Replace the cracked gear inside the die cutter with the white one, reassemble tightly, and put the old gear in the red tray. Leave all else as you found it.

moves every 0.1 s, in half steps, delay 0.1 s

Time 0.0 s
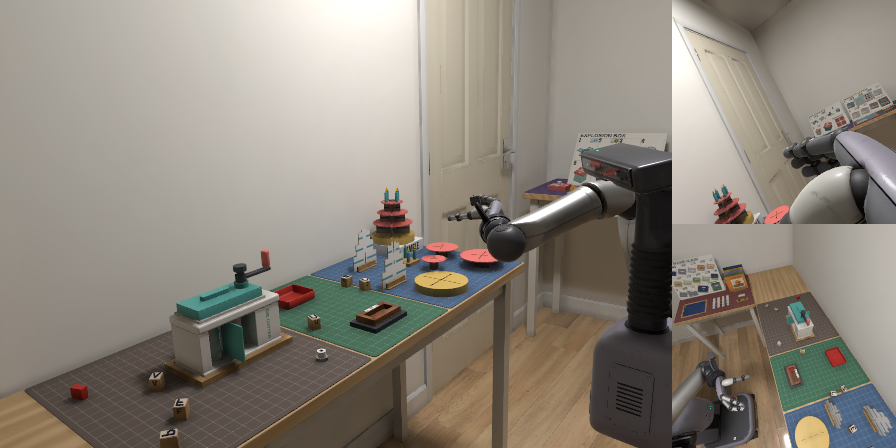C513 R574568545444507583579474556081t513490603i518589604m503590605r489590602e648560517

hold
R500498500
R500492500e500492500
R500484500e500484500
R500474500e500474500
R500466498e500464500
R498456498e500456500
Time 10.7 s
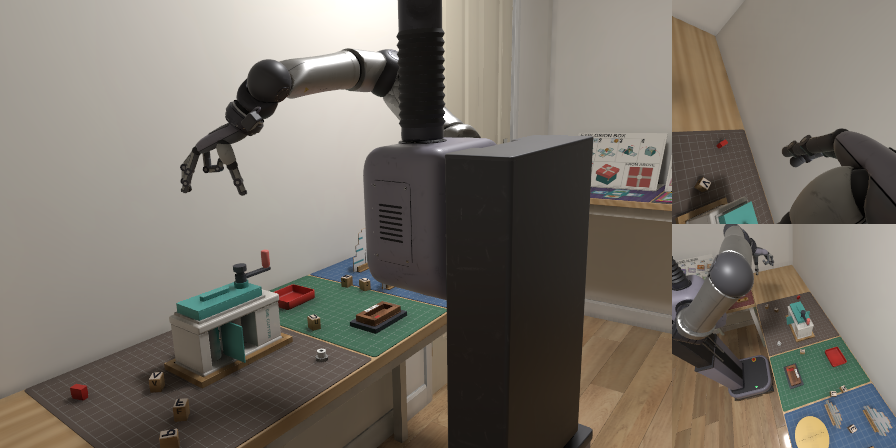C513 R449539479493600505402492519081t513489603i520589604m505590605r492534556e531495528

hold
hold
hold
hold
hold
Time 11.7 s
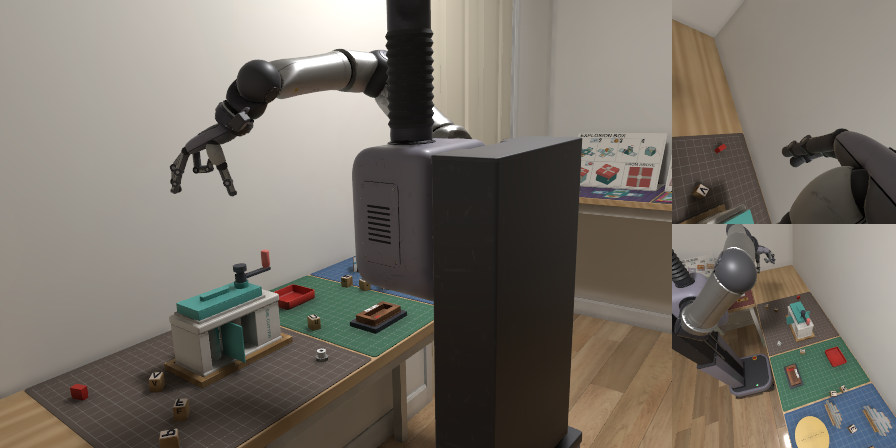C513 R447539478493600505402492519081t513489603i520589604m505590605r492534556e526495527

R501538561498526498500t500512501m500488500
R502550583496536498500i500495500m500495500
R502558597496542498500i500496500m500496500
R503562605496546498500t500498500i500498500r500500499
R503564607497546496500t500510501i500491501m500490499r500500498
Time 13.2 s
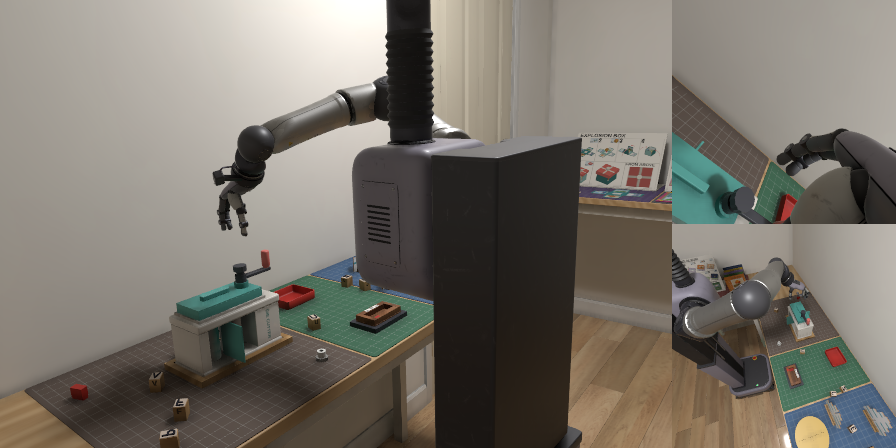C513 R448568528500600500439500579063t512501605i520577605m505577605r492534555e531507538

hold
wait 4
R499498494
hold
hold
R500498498
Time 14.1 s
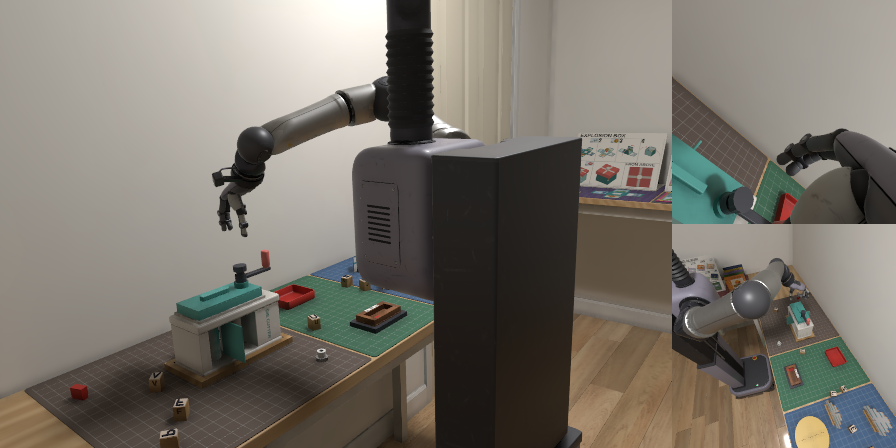C513 R448568528500600500439500580064t512501605i520577605m505577605r492534555e531507538

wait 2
R500504500500518500500t500505500i500494500m500495500e486506496
R500510504500538500500
R497522510500558500500i500494500m500495500
R496532518500572500500t500504500i500495500m500495500
R495542524500584500500t500504500m500496500
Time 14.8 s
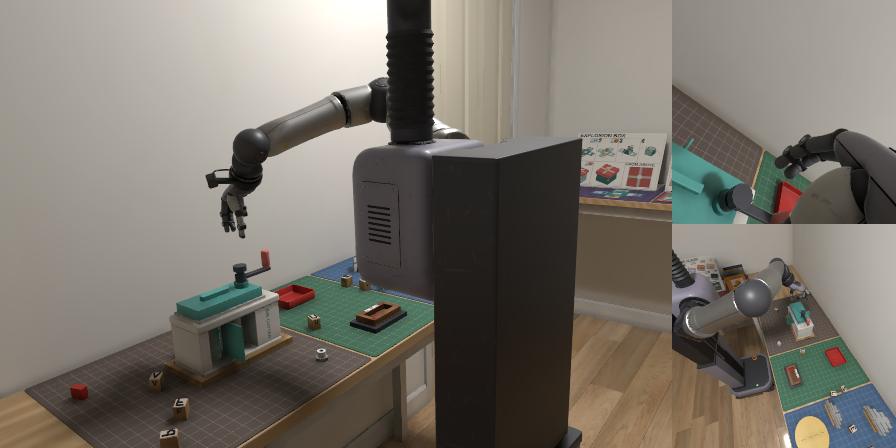C513 R448569529500600500452500588054t513505605i520572605m505573605r492534555e528507537

R496550530500592500500t500504500
R496556532502598500500i500498500
R496558534502602500500t500511499i500494500m500495499r500500498
R497560524502602500500t500503500i500498500m500498500r500501500
R498558514502600500500t500499500i500502500m500500501r500500501
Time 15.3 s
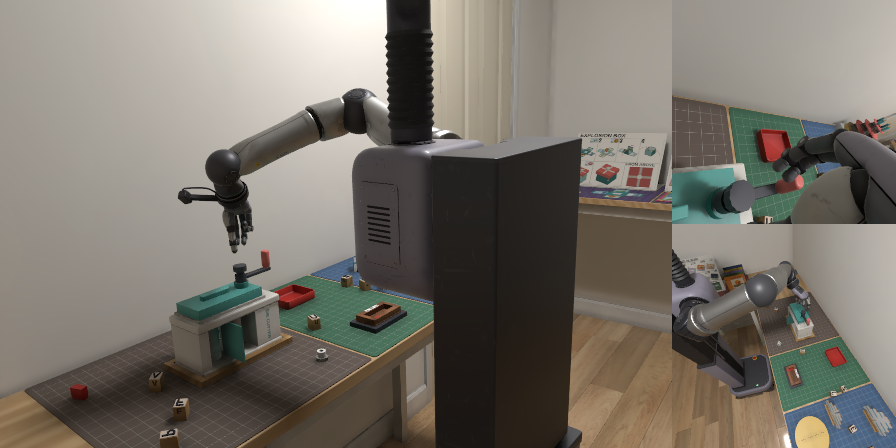C513 R448578534500600499505501600046t513509605i520568605m505569605r492534555e514513532

R500554504502594500500t500496500m500502501r500500501
R500546500500588498500
R502536498500578500500e456544466
R502524498500566500500
R502514498502544500500
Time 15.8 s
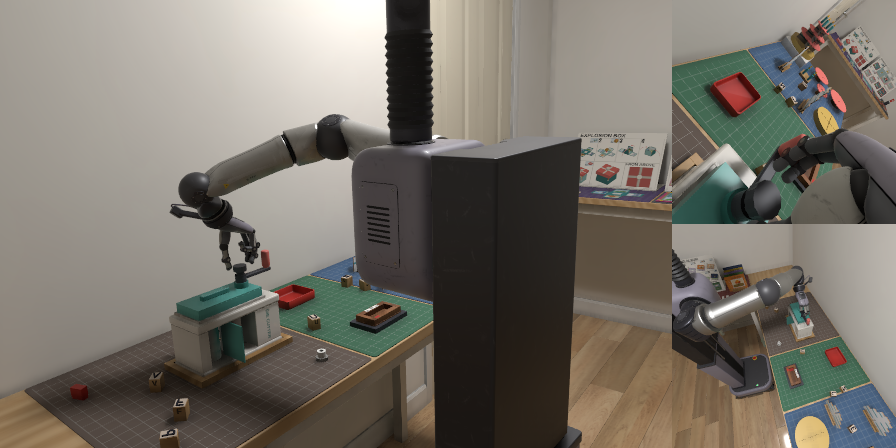C513 R447590537500600500569500573045t513511604i520568605m505568606r492534555e503525525

hold
R500502496500510500500
R500498498
hold
hold
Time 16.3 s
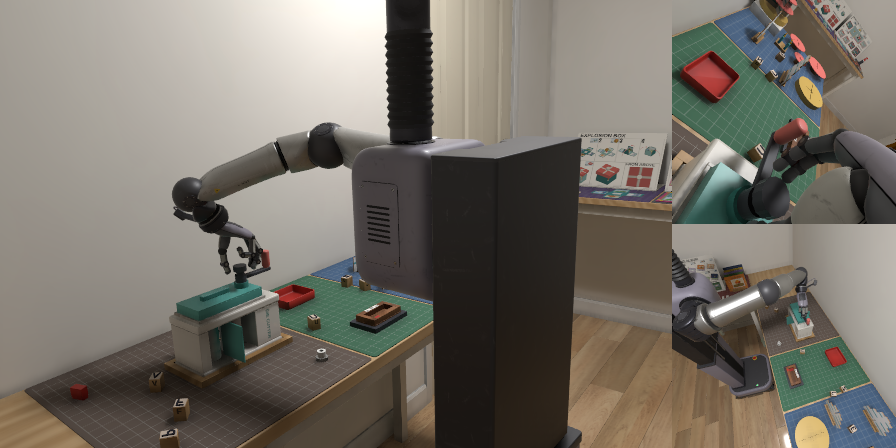C513 R447592537500600500582500558045t513511604i520568605m505568606r492534555e500528522

R500498496500498500500t500505500i500496500m500495499
Rt500506500i500495500
R502498496502496500500i500495500m500495500
R502498498502496500500t500504500i500495500m500496500
R502498498500494500500t500504500i500495500m500496500
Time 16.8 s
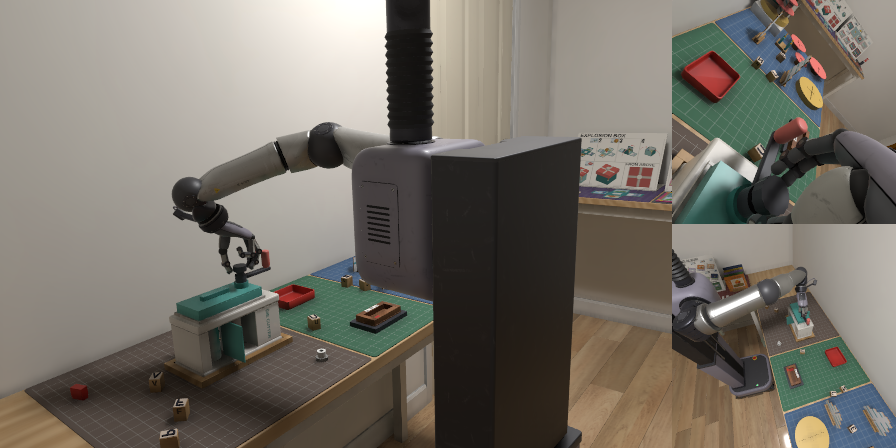C513 R447592536500600500581500559035t513516604i520564605m505563605r492534555e500527522

Ri500495500m500495500
R500498498500496500500t500504500i500495500m500495500
R500498498500494500500t500504500i500495500m500495500
R500498498500484500500t500499500i500495500m500495500
R500500498500472500500t500505499i500498499m500498499
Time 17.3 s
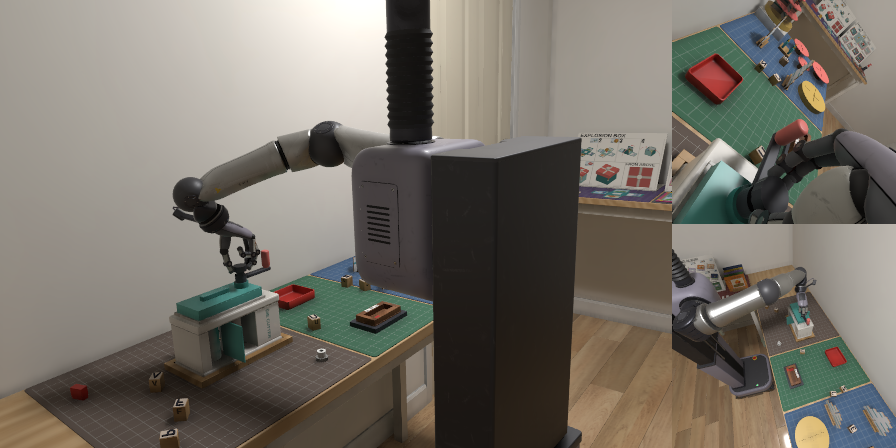C513 R447592536500600500579500561025t513519605i520557606m505557605r492534555e500527523

R500500498500454500500t501516496i499494498m500494497r500500498
R500500498500438500500t502527491i498489496m499490495
R500498500500414500500t502528490i498487496m499488495r500500497
R500498500500394500500i498486496m500487495
R500498500500380500500m500487495r500500498
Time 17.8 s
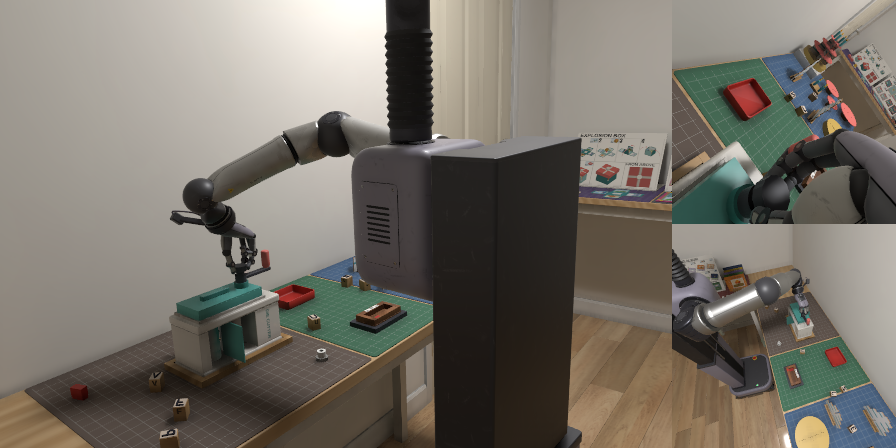C513 R447592536500600500556500583022t513521604i520556605m504556605r492534553e504522526

R500498500500374500500r500500498
R500498500500372500500t502527490r500500498
R500498500500372500500
R500498498500372500500r500500498
R500498498500372500500
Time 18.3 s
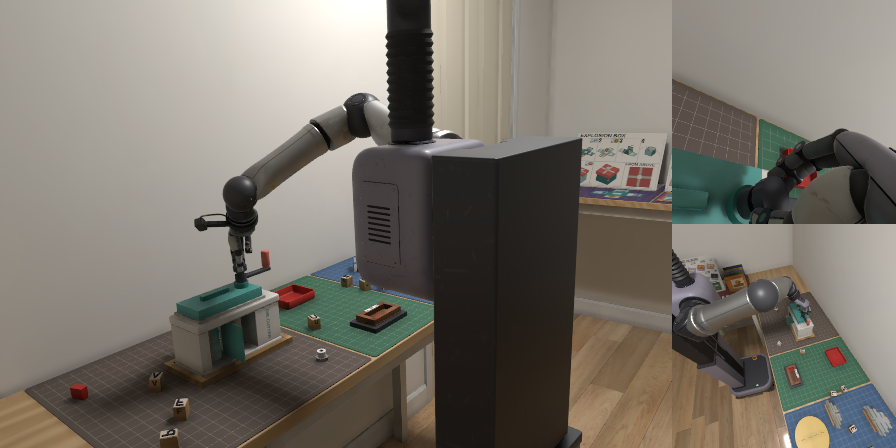C513 R447592536500600500468500595022t513521604i519556605m505555605r492534550e518514535

R500498498500370500500
R500498498500372500500r500501498
R500500498500382500500
R500500498500392502500
R498498500500410502500
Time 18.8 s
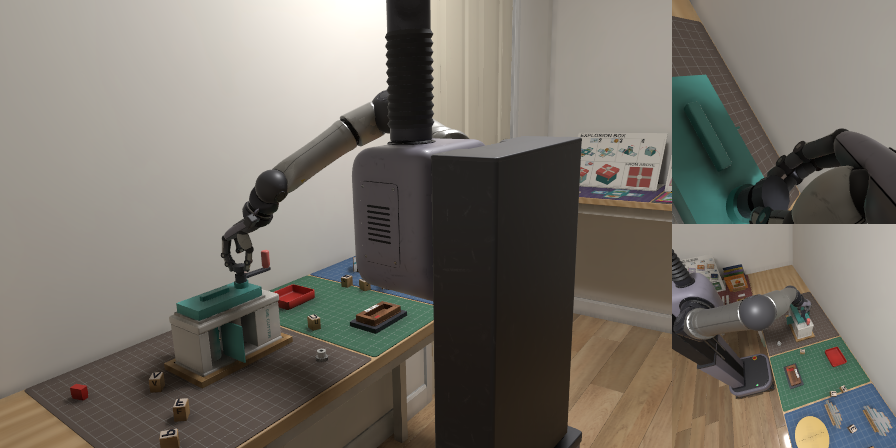C513 R447592536501600500408501539022t513521604i519556605m505555605r492535548e533513542

R498498500500440504500m500488495r500501499
R498498500500468502500
hold
hold
hold
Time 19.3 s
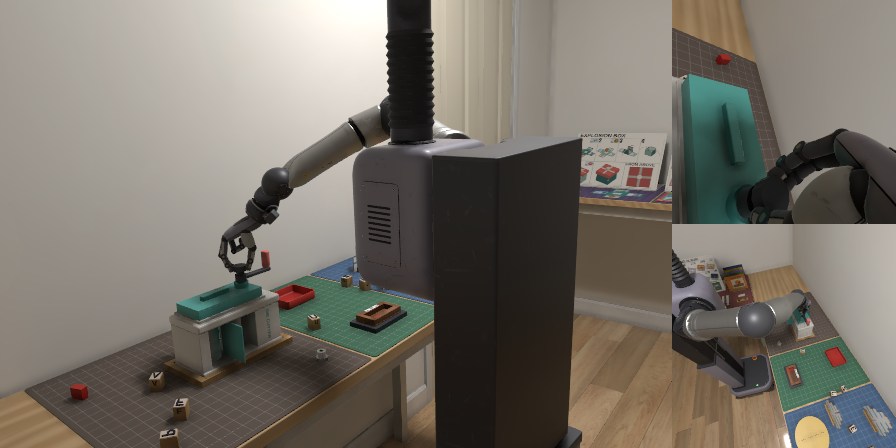C513 R447592536500600500400500506022t513521604i519556605m504555605r492536547e537515544

hold
R498498498500504500500t500518494i499491497m500492497
R500498498500510500500t500504499i500498499m500498499
R500500498500534500500t500499500i500501500m500501500e493488493
R500500498500560500500t500498500i500503500m500502500
R500500498500584500500t500497500i500504500m500503500
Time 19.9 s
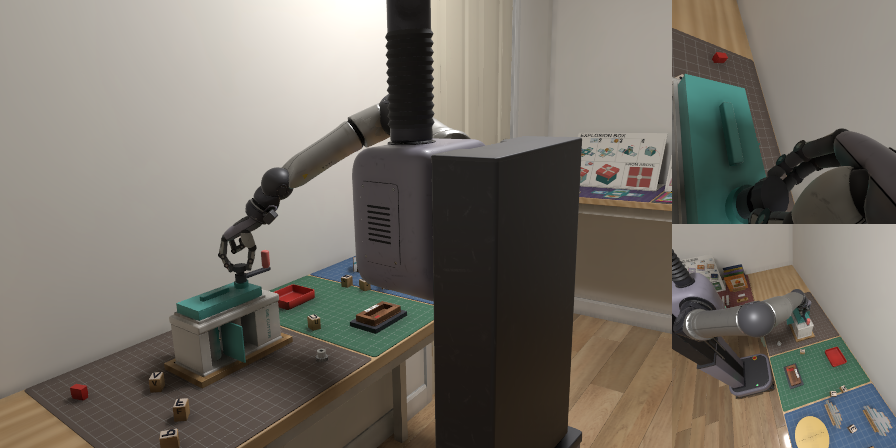C513 R447592536500600500401500511025t513519604i520557605m505556605r492536546e537515544

R500498498500606500500t500495500i500505500m500505500r500500501e454488478
R500496500502626502500t500495500i500506500m500507500r500499504
R498496498502640502500t500497500i500504500m500505500r500498505
R498496498504648502500t500499500i500502500m501502500r500498506
R500498496502650500500r500499505
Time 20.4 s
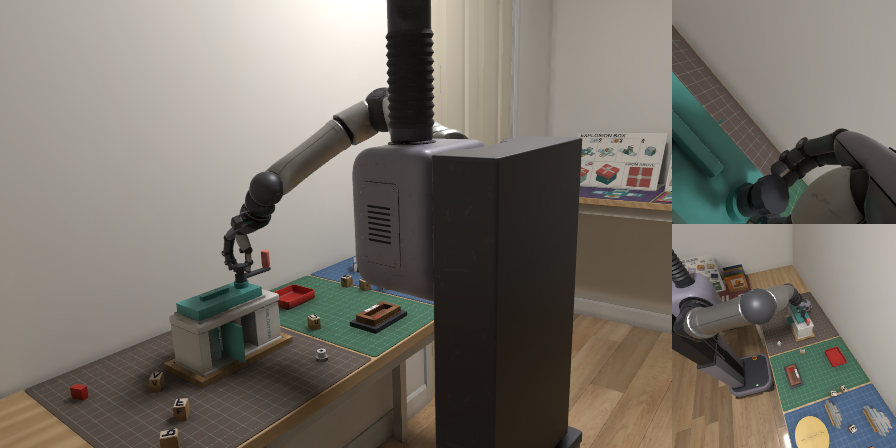C513 R447592537500600499431501573037t513514604i520564605m505564605r492535550e528512539

R502498496502652500500
R503498494500652500500r500500502
R503500492500652498500
R501500492500650498500r500500501
R501500492500644498500
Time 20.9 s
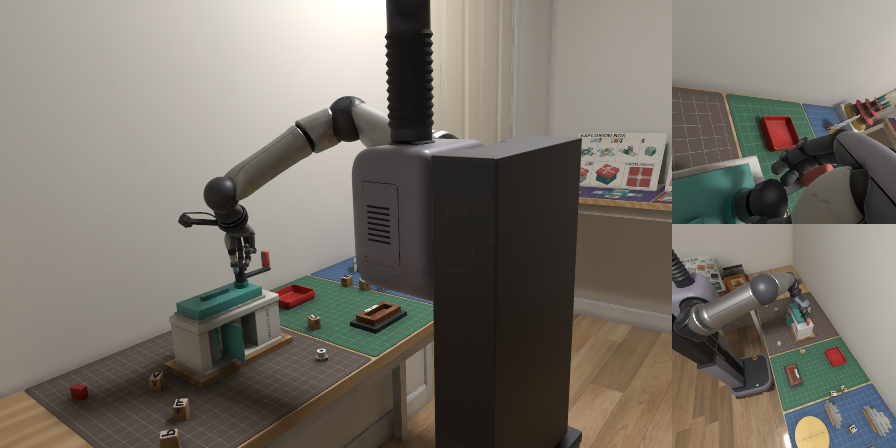C513 R447591537499600500527500596037t513514604i520564605m506564605r492534555e509517529

R501498492500608498500
hold
R502498496500526500500
hold
hold
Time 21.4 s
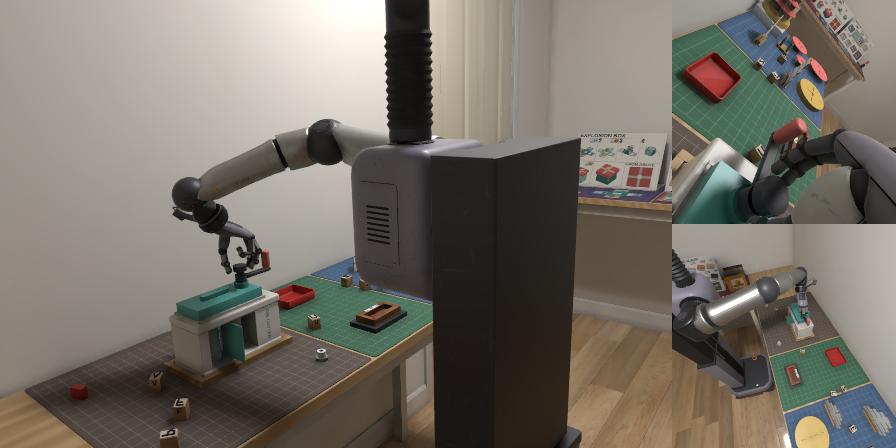C513 R447592536500600500581500559037t513514604i520564605m506564605r492534555e500526522

hold
hold
hold
hold
R502498500
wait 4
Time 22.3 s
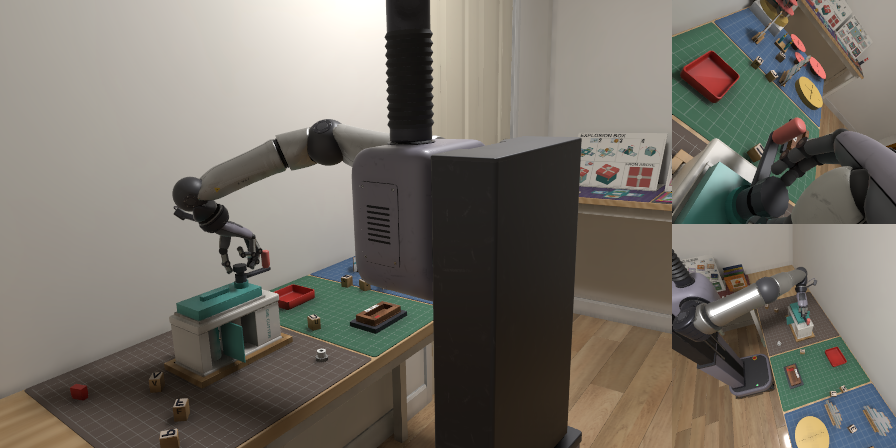C513 R447592536500600500581500558037t513514604i520564605m506564605r492534555e500526522

R500498496502498500500t500505500i500495500m500495500
R502498496502494500500
R502500496502492500500t500505500i500495500m500495500
R502500498500490500500t500504500i500495500m500495500
R502500498500490500500t500499500i500495500m500495500
R502498498500484500500i500495500m500495500
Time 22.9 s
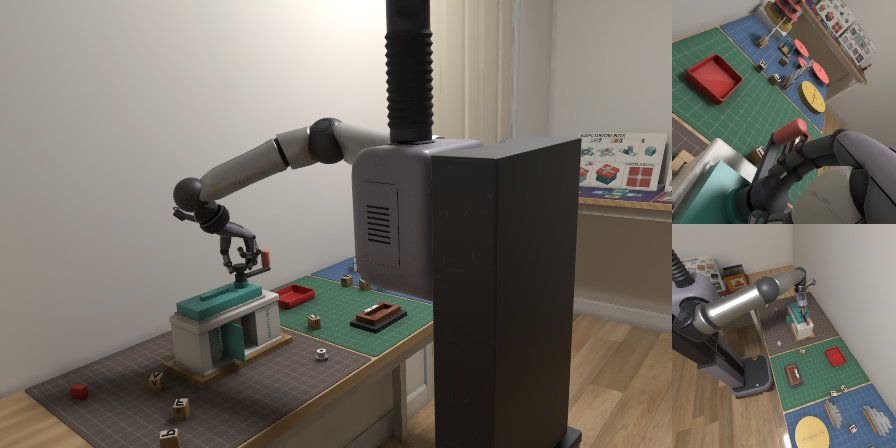C513 R447592536500600501579500562026t513519605i520558605m506557605r492534555e500525522

R500498500500450500500t500501500i500499500m499500500
R500498500500410500500t500509498i500498499m500499499r500500499
R498498500500376500500t501515497i499496498m500497498r500500497
R500498498500360500500t501516496i499494498m500494498
R500498498500356500500e584454556
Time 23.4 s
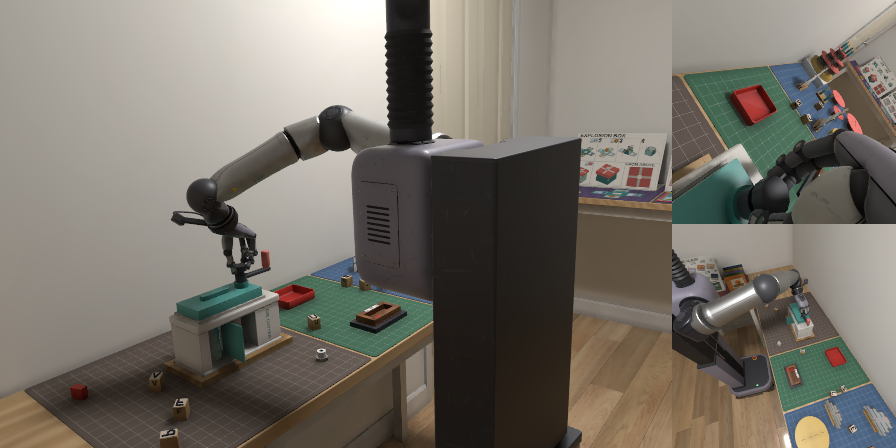C513 R447592537500600500542500591024t513519604i520556605m505556605r492534554e505520526

R500496498500354500500r500500498
R500498498500354500500t500514497r500500498
R500498498500354500500r500500498
R500498498500354500500
R500498498500356500500i499494499r500500498
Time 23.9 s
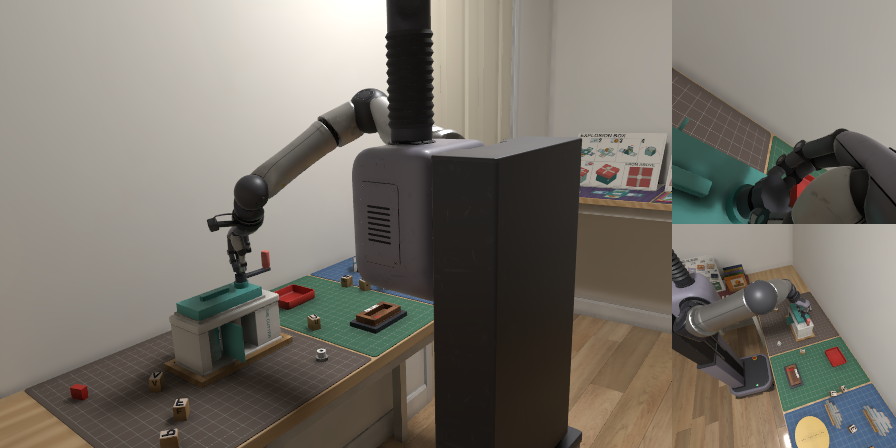C513 R447592537500600500447500585023t513520604i520556605m505556605r492534551e522512536

R500498498500370500500
R500498496500388502500
R500498498500402502500t499512497i499492498m500493497r500501498
R500498498500428502500
R500498498500456502500
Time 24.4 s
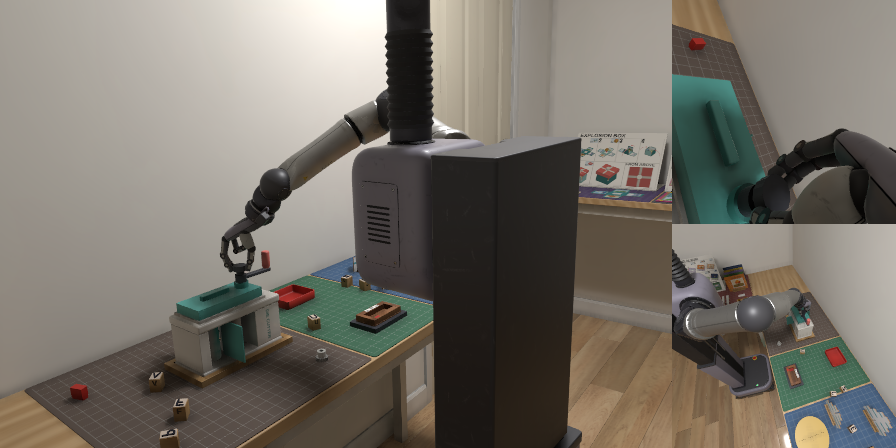C513 R447592536501600500402501519023t513521604i520557605m505557605r492534548e535513543

hold
Rr500501499
hold
R500498498
hold
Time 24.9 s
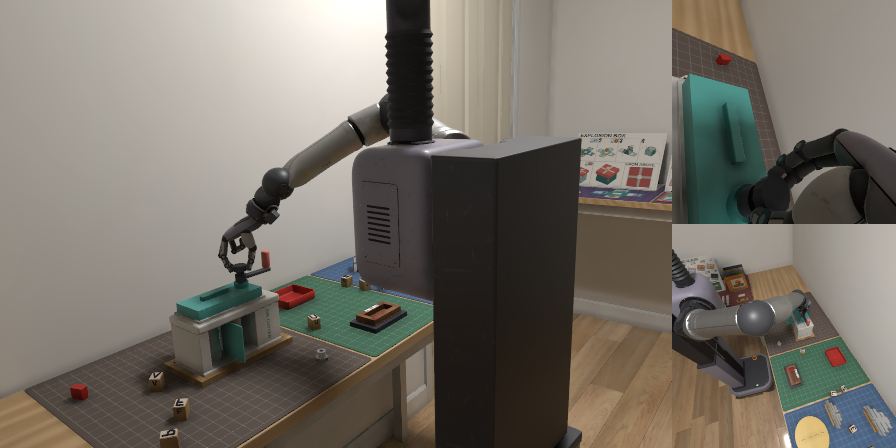C513 R447592536500600500400500506023t513521604i520557605m505557605r492536547e537514544

Rt500511497i499493498m500493498r500501500
R500498498500502500500t500505499i500497499m500497499
R500498498500506500500t500499500i500501500m500501500r500499500
R500498498500526500500t500498500i500502500m500502500r500499500e493488493
R502498498500552498500t500497500i500503500m500503500
R500498498500574500500t500496500i500504500m500504500e476482485
R500498498500596500500t500496500i500505500m500505500r500499503
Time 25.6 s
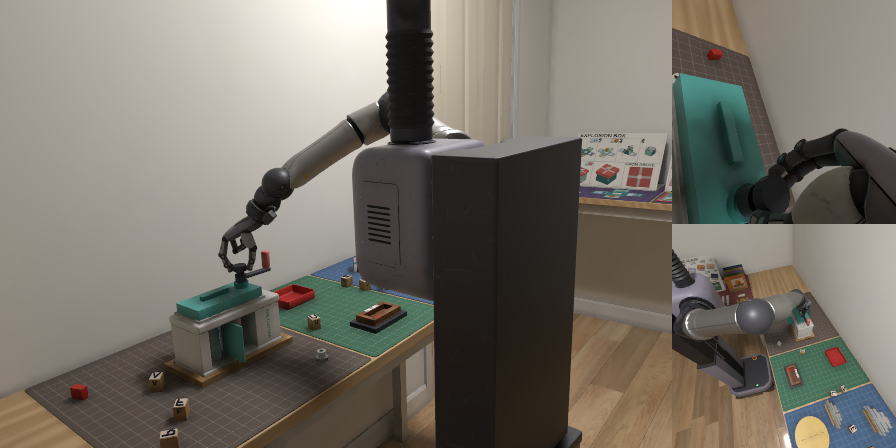C513 R447592536500600499401500517028t513519604i520560605m505559605r492535547e536513543

R498498498502618502500r500499504
R498498498502634502500i500502500r500498505
R498496498504646502500r500499505
R500496498502650500500r500500505
R500498496502650500500
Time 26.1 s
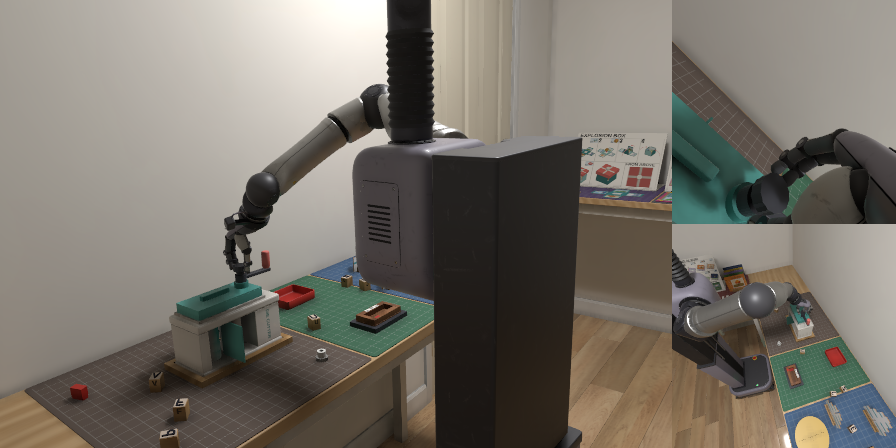C513 R447592537500600499441501581037t512515604i520564605m505564605r492533552e525510537

R502498496502650500500
R503498494502650500500
R503498492500650500500
R501498492500650500500
R501500492500624498500
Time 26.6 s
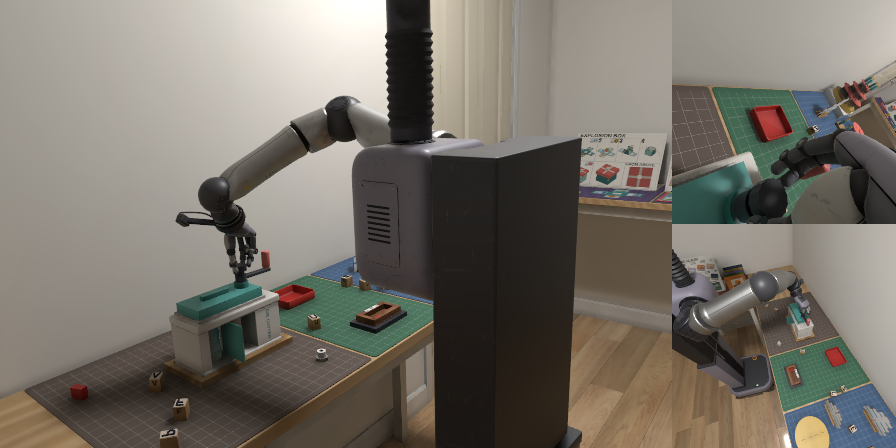C513 R447591537499600500538500592037t512515604i520564605m505564605r492534555e507516526

R501500494500582498500
hold
R502498496
hold
hold
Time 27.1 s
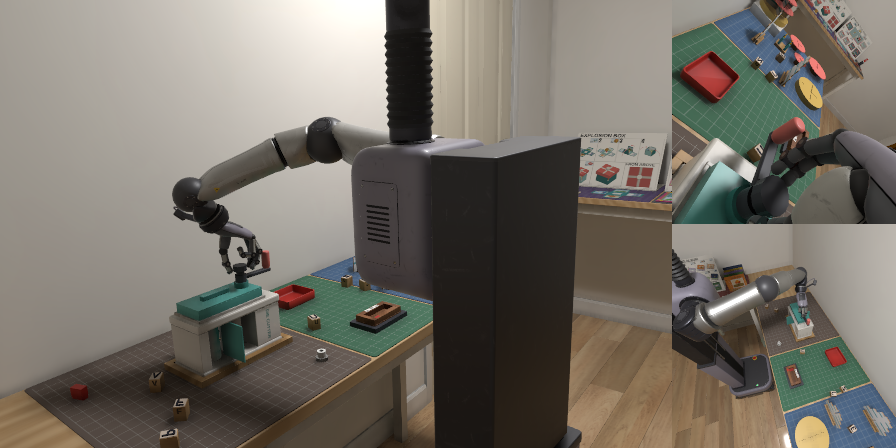C513 R447592536500600500581500558037t512515604i520564605m505564605r492534555e499525521

hold
R500498500500496500500t500505500i500495500m500495500
R500498502500494500500
R500498500500492500500i500495500m500495500
R500498500500490500500t500501500i500495500m500495500
R502498498500490500500t500499500i500495500m500495500
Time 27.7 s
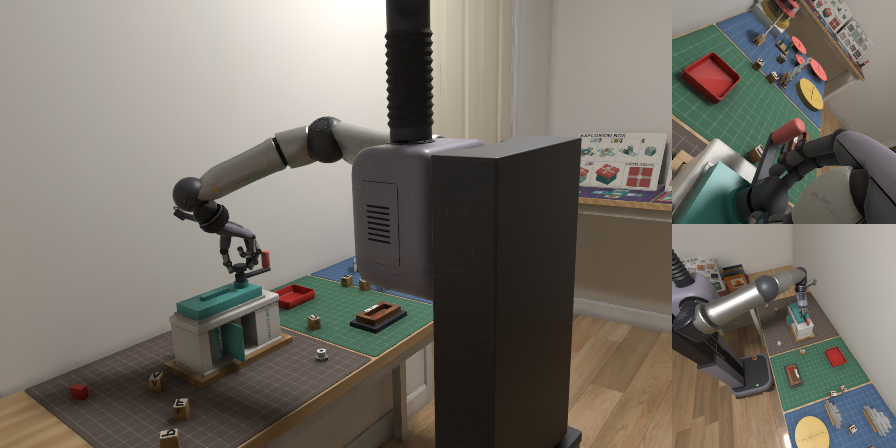C513 R447592536500600500581500559029t512518604i520560605m505560605r492534555e500524521

R502498498500484500500i500495500m500495500
R502498500500450500500t500501500i500499500m500499500
R500498500500410500500t501508499i499498499m500499499r500500499
R500498500500376500500t501514497i499496498m500497498r500500497
R500498498500360500500t501516496i499494498m500495497
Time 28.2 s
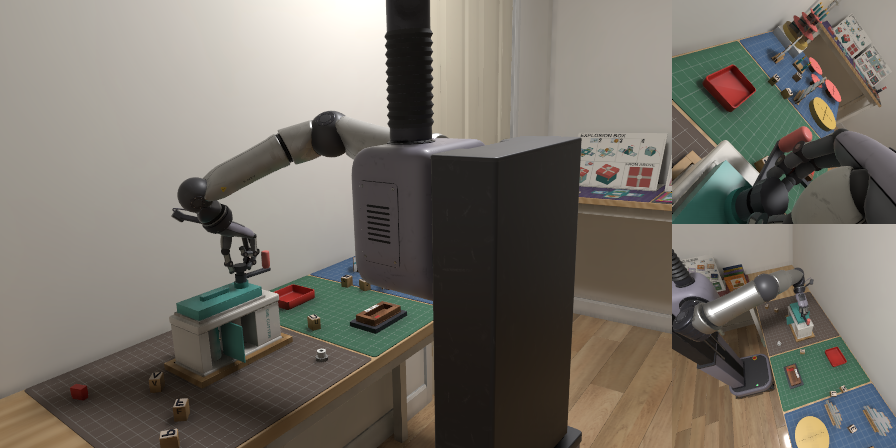C513 R447591537500600500565500576026t513517604i520556605m505556605r492534555e502521523

R500498498500354500500e582452554
R500498498498354500500m500494498r500500498
R500498498498354500500i499494499r500500498
R500498498500352500500t500514497r500500498
R500498498500352500500
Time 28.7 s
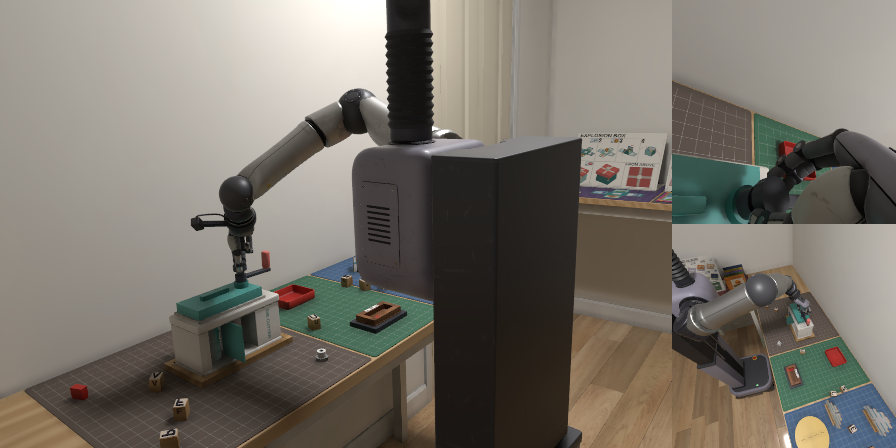C513 R447592537500600499475501597024t513519604i520556605m505555605r492534551e517512533

R500498498500354500500r500500498
R502498498500370502500
R502498498500388502500
R500498498500402502500t499513497i500492498r500501498
R500498500500428502500
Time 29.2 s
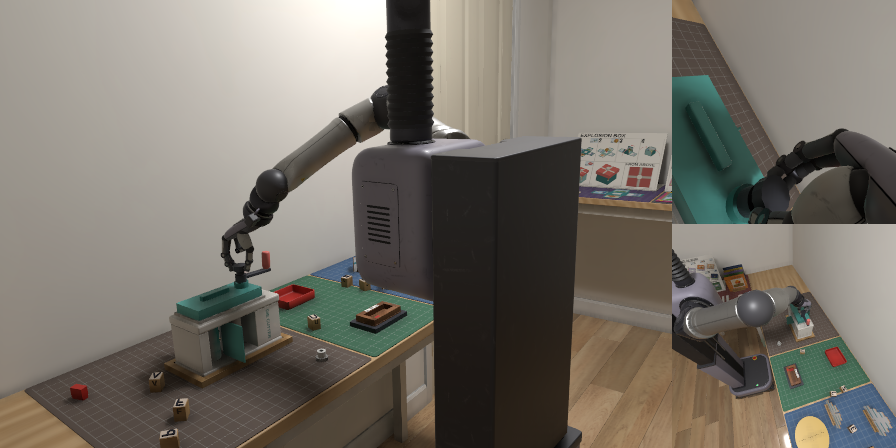C513 R447592536501600499410501544023t513520604i520557605m505556605r492534549e533511542

R500498500500456502500
hold
Ri498492498m500492498r500501499
hold
hold
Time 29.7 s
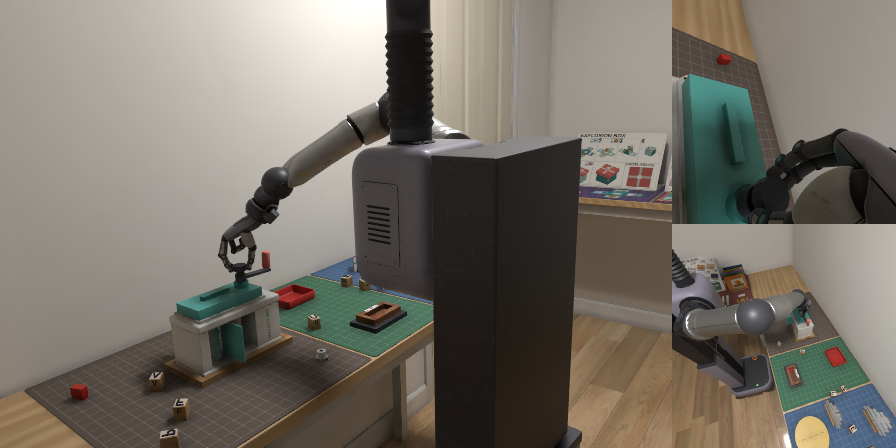C513 R447591536500600500400500506023t513520604i521556605m505556605r492535547e536514544

R500498500500504500500t500511497i499493498m500493497
R500498500500510500500t500505499i500497499m500497499
R502498498500532500500t500499500i500501500m500501500e487480488
R502500498500556500500t500499500i500502500m500502500
R502500498500576500500t500497500i500503500m500503500
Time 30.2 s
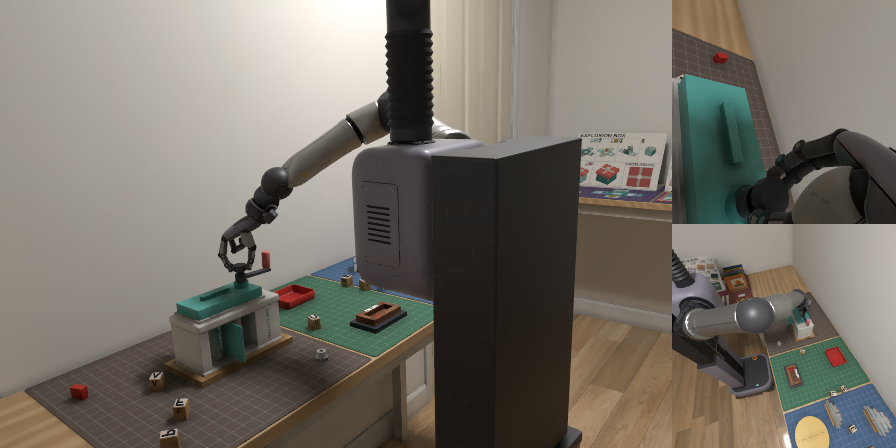C513 R447591536500600500401500511025t512519604i521557605m505557605r492536547e536513543

R500498500502596500500t500496500i500504500m500503500e460486477
R500498500502618500500t500496500i499506500m500506500r500499503
R498496500502634502500i499505500r500498505
R498496498502644502500m500503500r500498507
R498496496502650502500i500501500
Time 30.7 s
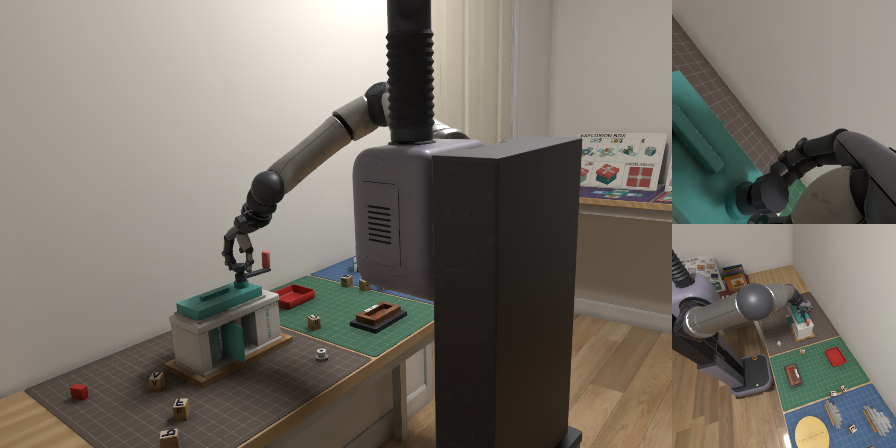C513 R447592537501600499428501569036t512515604i520564606m505564606r492535549e527509538

R500498496502650500500i500499500r500500504
R503498494502652500500
R503500494500650498500
R503500492500650500500
R501500492500650500500
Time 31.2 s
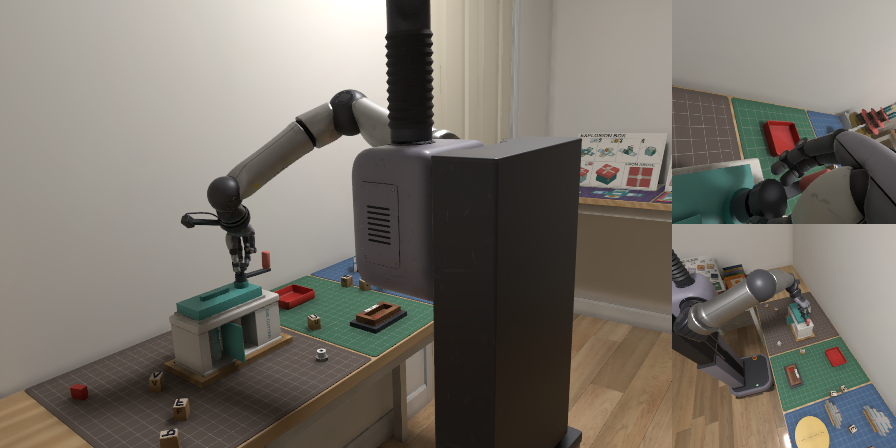C513 R447591537499600500510500599037t512514604i520564605m505564606r492534555e509513527

R501498492500622498500
R501498492500576498500
hold
R502498496500512500500
hold
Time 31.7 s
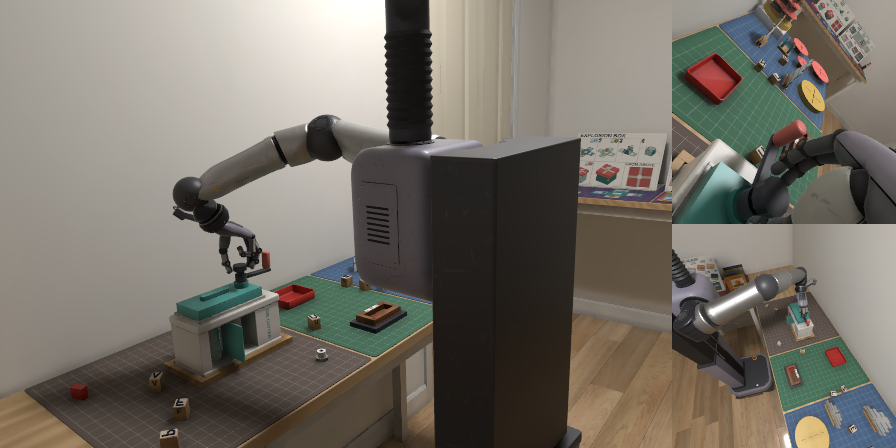C513 R447591536500600500580500559037t512514604i520564605m505564606r492534555e499524521

hold
Rt500501500i500499500m500498500
R500500500500496500500t500505500i500494500m500494500
R502500500500494500500
R502498498500490500500i500494500m500494500
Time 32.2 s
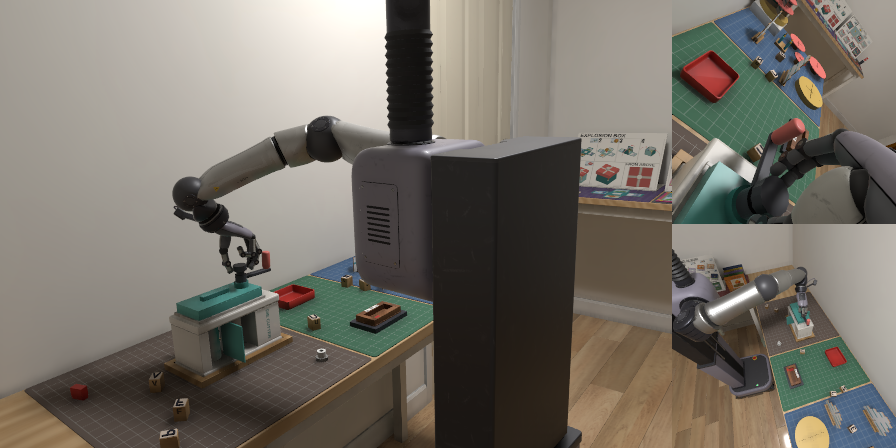C513 R447592536500600500581500558032t512517604i520561606m505561606r492534555e499524521

R502498498500490500500t500501500i500494500m500494500
R500498498500490500500t500499500i500494500m500494500
R500498498500484500500i500498500m500494500
R500498498500450500500t500505499i500498499m500498499
R498498498500408500500t501512498i499496498m500497498r500500498
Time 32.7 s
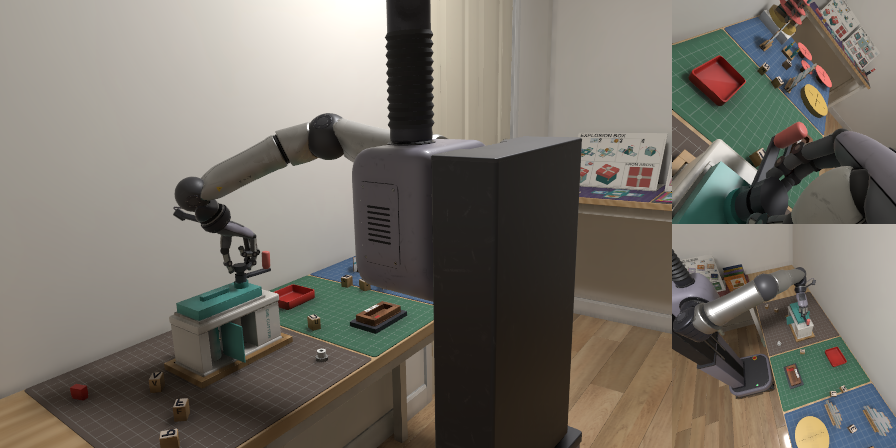C513 R448591537500600500576500565026t513516605i520555606m505554606r492534555e500523521

R498498498500376502500t501515497i499494498m500495497
R500498500500360502500t500512498m500495498r500500497
R500498500500356500500t500512497m500494497
R500498498500354500500t501514497i499493498r500500498
R500498498500354500500m499494497r500500498
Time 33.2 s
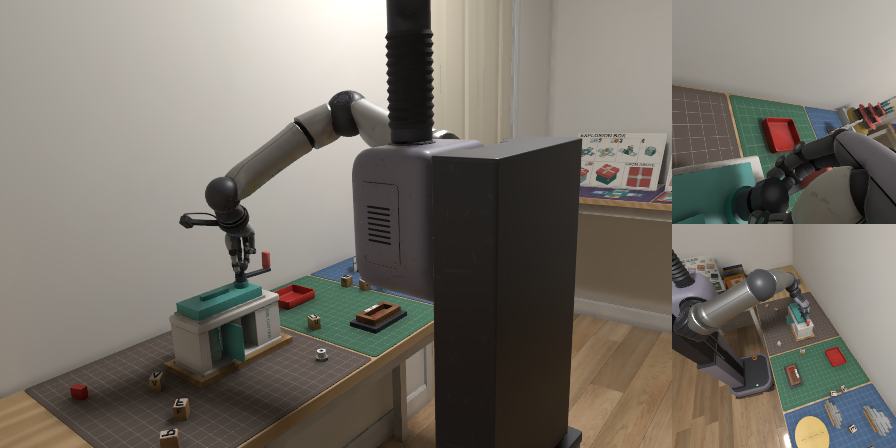C513 R447592537500600500503500600024t513518604i520555605m506555605r492534552e510513528

R500498498500354500500r500500498
R500498496500354500500r500500498
R500498496500356500500m500494498r500500498
R502498496500372502500
R502498498500390502500
